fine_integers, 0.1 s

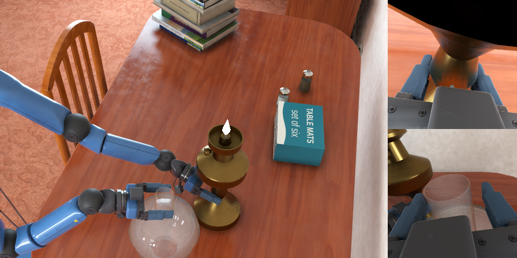R 687 -144 1111, 99 8 -11, 8 -100 0, 85. L 870 15 940, 86 -40 -30, -42 -91 0, 61. Camera 679 -1097 2389, 5 70 -71, 100 -3 4
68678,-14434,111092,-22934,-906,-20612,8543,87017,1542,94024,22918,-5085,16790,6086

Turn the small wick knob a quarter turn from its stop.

68592,-14477,111240,-22950,-893,-20582,8543,87017,1479,93975,22928,-5077,16780,5122
